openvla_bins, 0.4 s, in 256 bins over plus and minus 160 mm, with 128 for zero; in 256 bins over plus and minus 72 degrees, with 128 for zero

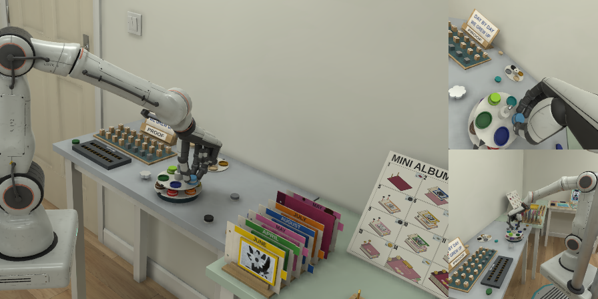R -97 75 1578, -8 91 40, 58 -28 77, 20, tips 22 43 177, 33 85 178, 8 84 178, -14 61 80, -31 59 73. Base. Camera 1595, 8 -91 -40

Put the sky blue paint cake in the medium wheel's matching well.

129 130 128 128 128 128 9 127 127 129 128 128 128 128 128 128 128 128 128 128 128 128 128 128 128
